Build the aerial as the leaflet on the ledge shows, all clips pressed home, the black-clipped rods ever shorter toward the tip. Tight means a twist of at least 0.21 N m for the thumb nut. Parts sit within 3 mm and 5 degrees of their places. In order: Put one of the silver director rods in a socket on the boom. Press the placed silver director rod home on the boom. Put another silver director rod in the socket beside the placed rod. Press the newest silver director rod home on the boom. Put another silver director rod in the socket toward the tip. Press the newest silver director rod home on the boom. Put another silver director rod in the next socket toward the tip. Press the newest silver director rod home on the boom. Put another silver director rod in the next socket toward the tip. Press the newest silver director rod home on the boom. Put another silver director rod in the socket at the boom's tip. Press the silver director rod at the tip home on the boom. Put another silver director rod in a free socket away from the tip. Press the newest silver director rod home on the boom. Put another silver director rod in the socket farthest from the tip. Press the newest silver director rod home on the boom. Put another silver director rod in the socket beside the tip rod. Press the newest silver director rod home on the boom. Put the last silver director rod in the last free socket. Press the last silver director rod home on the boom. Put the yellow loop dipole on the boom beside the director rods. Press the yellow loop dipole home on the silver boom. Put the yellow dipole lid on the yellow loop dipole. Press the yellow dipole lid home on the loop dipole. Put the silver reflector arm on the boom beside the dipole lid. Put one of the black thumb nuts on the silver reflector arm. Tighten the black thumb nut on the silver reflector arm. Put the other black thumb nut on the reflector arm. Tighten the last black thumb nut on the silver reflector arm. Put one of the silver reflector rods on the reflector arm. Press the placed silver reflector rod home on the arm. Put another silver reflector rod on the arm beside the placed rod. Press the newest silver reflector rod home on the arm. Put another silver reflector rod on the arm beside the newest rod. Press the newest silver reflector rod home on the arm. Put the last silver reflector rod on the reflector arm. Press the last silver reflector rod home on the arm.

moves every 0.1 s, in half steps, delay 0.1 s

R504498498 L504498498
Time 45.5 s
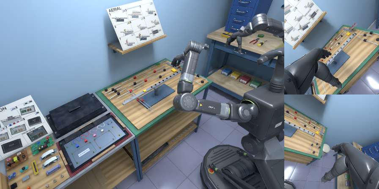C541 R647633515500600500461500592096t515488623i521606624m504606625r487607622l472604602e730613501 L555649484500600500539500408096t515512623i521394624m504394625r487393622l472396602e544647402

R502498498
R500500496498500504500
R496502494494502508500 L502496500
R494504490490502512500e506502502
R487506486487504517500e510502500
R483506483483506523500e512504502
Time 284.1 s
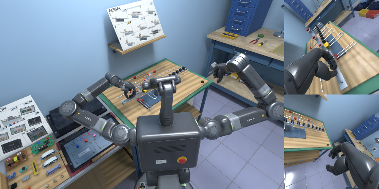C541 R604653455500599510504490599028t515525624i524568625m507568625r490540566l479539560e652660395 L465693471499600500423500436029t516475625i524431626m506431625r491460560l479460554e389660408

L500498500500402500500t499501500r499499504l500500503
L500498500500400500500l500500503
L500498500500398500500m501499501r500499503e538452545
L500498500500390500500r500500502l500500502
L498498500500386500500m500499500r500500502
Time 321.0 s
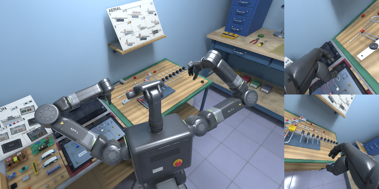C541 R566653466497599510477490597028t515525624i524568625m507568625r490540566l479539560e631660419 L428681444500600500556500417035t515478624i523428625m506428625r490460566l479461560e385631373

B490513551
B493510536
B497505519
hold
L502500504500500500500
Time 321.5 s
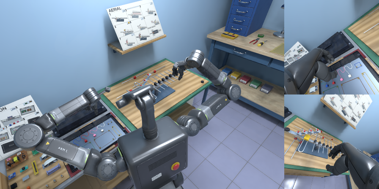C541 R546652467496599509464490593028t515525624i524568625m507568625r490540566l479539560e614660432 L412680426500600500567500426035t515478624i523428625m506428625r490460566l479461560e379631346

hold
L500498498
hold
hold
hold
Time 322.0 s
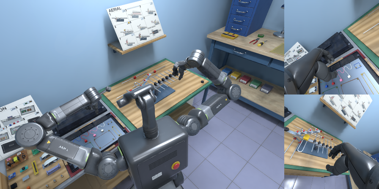C541 R546653468496599509464490593028t515525624i524568625m507568625r490540566l479539560e614660432 L413681427500600500567500425035t515478624i523428625m506428625r490460566l479461560e379631347

hold
R500492510500502500500t500497500i500504500m500504500 L498484496
R503486524500504500500 L492468492500502500500
R506494544500508500500 L479458485502508500500
R510506562500510500500 L463458473502516500500
R513520578500512498500 L446460458502524502500
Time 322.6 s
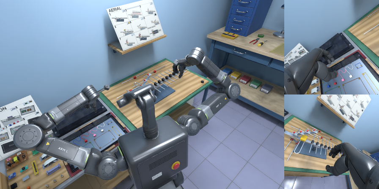C541 R547652475496600509468490594034t515522624i524572625m507572625r490540566l479539560e613659433 L410674425500600500564500423035t515478624i523428625m506428625r490460566l479461560e377633340

R517528587500514498500 L434466444504530504500e465570419
R524536593498516500500 L427476435506532504500e469584411
R532538595498516500500 L427484431508528504500
R540538593500514500500 L441472426508514504500
R547538590500514498500 L455458422506498504500
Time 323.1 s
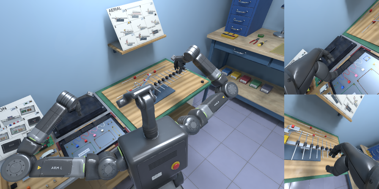C541 R553660496498600507479493598035t515522624i524572625m507572625r490540566l479539560e612661436 L394668412498600505544506410035t515478624i523428625m506428625r490460566l479461560e371649322

R557538584500512498500 L469450427504490504500e501532468
R561542580498512500500 L480450437502488502500e499522482
R567546574498514500500 L484456447500488500500
R569550569498514498500 L486462452498490500500
R572552563498514498500 L489474462498492500500
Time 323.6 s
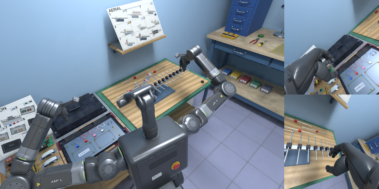C541 R567671519499600505491495599035t515522624i524572625m507572625r490540566l479539560e611663438 L386656394495599509549510414035t515478624i523428625m506428625r490460566l479461560e372657312

R572556557498514500500e498502500 L491486470500494500500
R572560551500514500500 L493494484500496500500
R574560547500516500500
R576566541498516500500 L500498498
R578566539498514500500
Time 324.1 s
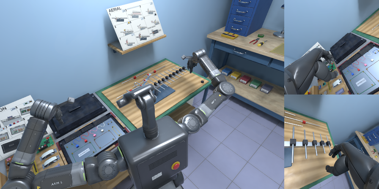C541 R586687534500600502504498600035t515522624i524572625m507572625r490540566l479539560e610664439 L384653388495599509553510416035t515478624i523428625m506428625r490460566l479461560e372658310

R579564535500512500500
R577564531500512500500
R575562527500512500500
R571558523500512498500
R561550520500510498500
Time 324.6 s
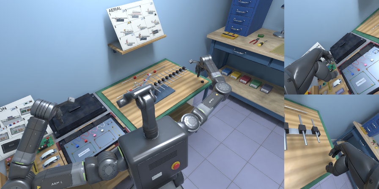C541 R607705543499600500516500599035t515522624i524572625m507572625r490540566l479539560e608667442 L384653388495600509553510416035t515478624i523428625m506428625r490460566l479461560e372658310

R551544516500508500500
R539538513
R528532507502504500500
R516522503
R508516500
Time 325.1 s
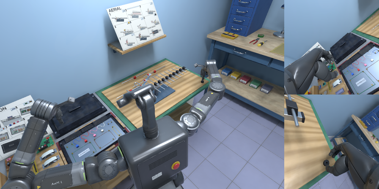C541 R620717548500600500522500598035t515522624i524572625m507572625r490540566l479539560e603670447 L384653388495600508553510416035t515478624i523428625m506428625r490460566l479461560e372658310

R502506500
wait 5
R500496498
hold
hold
hold
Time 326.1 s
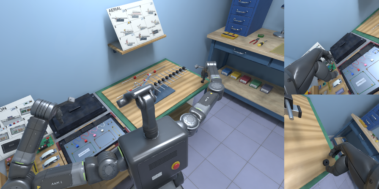C541 R621719548500600500522500597035t515522624i524572625m507572625r490540566l479539560e603671447 L384653388495600508553510416035t515478624i523428625m506428625r490460566l479461560e372658310

R500506498498502498500
R500516496
R498522496
R500520496e502498500
R500516498
R500512498
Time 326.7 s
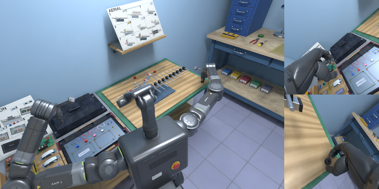C541 R621724548501600499523501597035t515522624i524572625m507572625r490540566l479539560e602672447 L384653388495600508553510416035t515478624i523428625m506428625r490460566l479461560e372658310

R498512498
R498508498
R500504500
hold
hold
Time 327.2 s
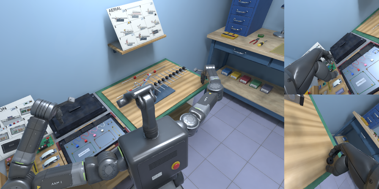C541 R621727548501600499523501597035t515522624i524572625m507572625r490540566l479539560e602672448 L384653388495600508553510416035t515478624i523428625m506428625r490460566l479461560e372658310

R498496498t500504500i500498500m500497500
Rt500506500i500496500m500495500
Rt500506500
Rt500505500i500496500m500495500
Rt500504500i500496500m500495500
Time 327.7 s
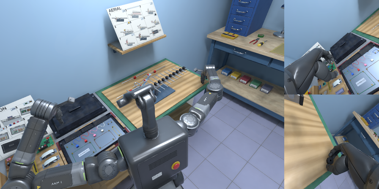C541 R621727548501600499523501597026t515527624i524568625m507568625r490540566l479539560e602672448 L384653388495600508553510416035t515478624i523428625m506428625r490460566l479461560e372658310

Rt500499500i500496500m500498500
Rt500501499i500501500
Rt500507498i499500500m499498499r500500499l500500499
Rt501512497i499498499m499496498r500500497l500500497
Rt501512497i499495499m500494498l501500497
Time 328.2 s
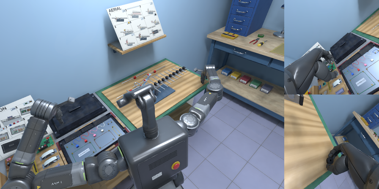C541 R621727548501600499523501597022t515529624i523567625m506566625r490540565l479539559e602672448 L384653388495600508553510416035t515478624i523428625m506428625r490460566l479461560e372658310

Ri500494499r500500497
Rr500500497l501501498
Rl500500498
Rr500500497l500500498
Rl500500498
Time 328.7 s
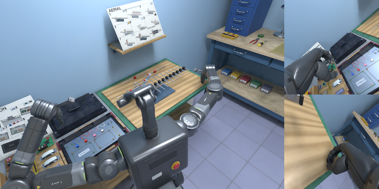C541 R621727548501600499523501597020t515530624i524566625m507565625r490540560l479540554e602672448 L384653388495600508553510416035t515478624i523428625m506428625r490460566l479461560e372658310

Rr500501497l500501498
R498492498
R498486498
R496478496500498500500r499501499l500501498
R492470494500496500500
R486460493500492500500
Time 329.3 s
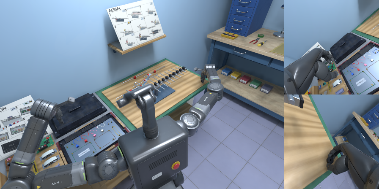C541 R621725548501600499523501597020t515530624i524566625m507565625r490541557l479541552e602672447 L384653388495600508553510416035t515478624i523428625m506428625r490460566l479461560e372658310

R478452491500490500500r500501499
R465446485500484500500
R455440482500480500500
R443436476500474500500
R433436473500470500500
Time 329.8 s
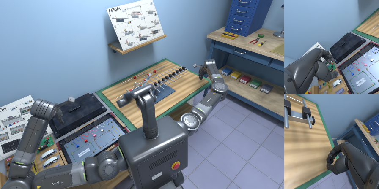C541 R614713545501600499511500599020t515530624i524566625m507565625r490542556l478541551e607669443 L384653388495600508553510416035t515478624i523428625m506428625r490460566l479461560e372658310

R427436469500466500500
R419436465500462500500
R418440461500460500500
R416442457498462502500
R414446455498462502500
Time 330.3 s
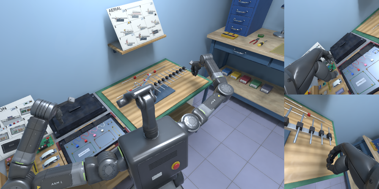C541 R594697537501600500479500598020t515530624i524566625m507565625r490542556l478541551e611667439 L384653388495600508553510416035t515478624i523428625m506428625r490460566l479461560e372658310

R414450453500462500500
R414452451500460500500e500488498
R412452447498460502500e498484500 Le498504504
R412454447498462502500
R412460445498462500500
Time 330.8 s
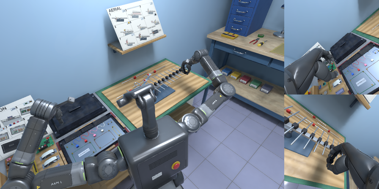C541 R572684524501600501446500584020t515530624i524566625m507565625r490542556l478541551e611665438 L384652388495599509553510416035t515478624i523428625m506428625r490460566l479461560e372658310

R410458445500462500500
R412462443500462500500
R410462443498462502500
R408464443498462502500
R408466443498462500500e475472519
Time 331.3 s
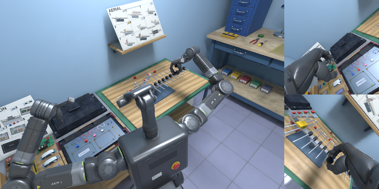C541 R549674509501600501421500561020t515530624i524566625m507565625r490542556l478541551e608662441 L384653388495600509553510416035t515478624i523428625m506428625r490460566l479461560e372658310

R408468443500462500500
R408468445500462500500
R406472444498462502500
R406476446498462502500
R406482448500462500500e453472528
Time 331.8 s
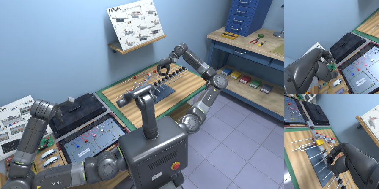C541 R524666495501600501405501530020t515530624i524566625m507565625r490542556l478541551e599655447 L384653388495600508553510416035t515478624i523428625m506428625r490460566l479461560e372658311

R406488450500462500500e451472526
R406494450500462502500
R406504452498462502500
R406512454498462500500
R406520456500462500500e431494531
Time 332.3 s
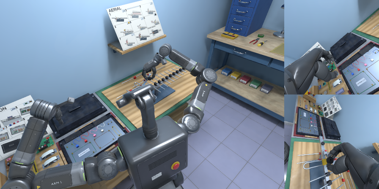C541 R499664481500600500400501495020t515530624i524566625m507565625r490542556l478541551e585649455 L384653388495600508553510416035t515478624i523428625m506428625r490460566l479461560e372659311

R406528458500462502500t501509498i499494498r500501499e427496529
R408536459500462502500e423500527
R410544461500462500500
R415546463500466500500
R421546467500468502500t501509498i499497499m500496498
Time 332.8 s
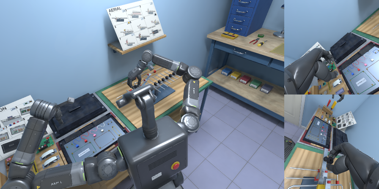C541 R474673470501600500408501461020t515529624i524565625m507565625r490543556l478541551e565649463 L384653388495600508553510416035t515478624i523428625m506428625r490460566l479461560e372659310

R435546472500472502500t501510498i499496499m500495498
R449544478500476500500t501509498i499496499m500496498e444516508
R461538483500482500500
R471532487500488502500
R484522493500494502500
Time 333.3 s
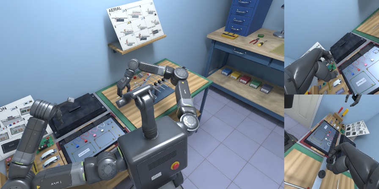C541 R456686463501600500420501439021t515529624i524565625m507565625r490543556l478541551e546655466 L384653388495600508553510416035t515478624i523428625m506428625r490460566l479461560e372659311

R496514496
R500508498500498500500
hold
R502500500
hold
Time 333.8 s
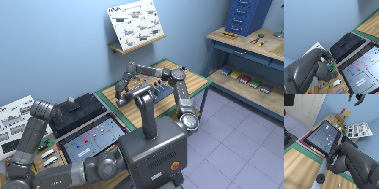C541 R454689462501600500422501437021t515529624i524565625m507565625r490543556l478541551e545656467 L384653388495600509553510416035t515478624i523428625m506428625r490460566l479461560e372659311

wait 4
R506498500
hold
hold
hold
R504502502
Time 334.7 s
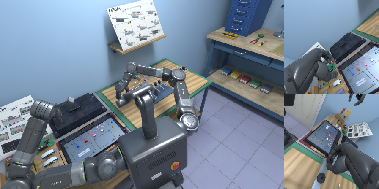C541 R455689462501600500422501437021t515529624i524565625m507565625r490543556l478541551e545657467 L384653388495600509553510416035t515478624i523428625m506428625r490460566l479461560e372659311

R506506504
R506510502498502500500
R504510500
R502508498500500500500
R502508498
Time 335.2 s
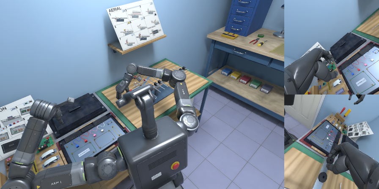C541 R455692463501600499421500438021t515529624i524565625m507565625r490543556l478541551e546658467 L384653388495600508553510416035t515478624i523428625m506428625r490460566l479461560e372659311

R502508498
R502506500
R502506500
R504506498
R504502498
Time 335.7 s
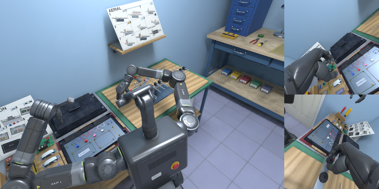C541 R455694463501600500422500438021t515529624i524565625m507565625r490543556l478541551e546659467 L384653388495600509553510416035t515478624i523428625m506428625r490460566l479461560e372659311

Rt501511497
Ri499495499
hold
R502500498500506500500t501512496i499494498m499494498
R504500498500542500500t501515496i499493498m499493498e534478495
R504500498502578502500t501516495i499493498
R504500500502594502500t502517495
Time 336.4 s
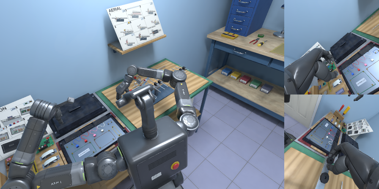C541 R455694463501600499415501447020t515529624i523564625m506564624r490543556l478541551e549658467 L384653388495600508553510416035t515478624i523428625m506428625r490460566l479461560e372659311

R504500500500592502500m500493498e539430475
R502500500500590502500
R502500500500588500500t503515496
R504500498500586500500t502511497i499494498m500495498
R504500500500590500500t502513497m500494498e465430467
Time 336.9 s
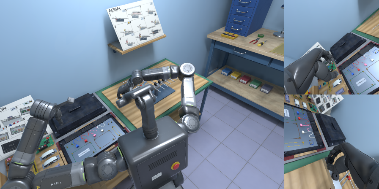C541 R455694463500600500403500526020t514530624i524565625m506565625r490543556l478541551e557641461 L384653388495600509553510416035t515478624i523428625m506428625r490460566l479461560e372658310

R504500500500594500500t502515496i499493498m500493498
R502500498500600500500i499492498
R502500500500604500500m500493497e413450463
R502500500500604500500i498492498m500492497
R504500500500604500500e402472462
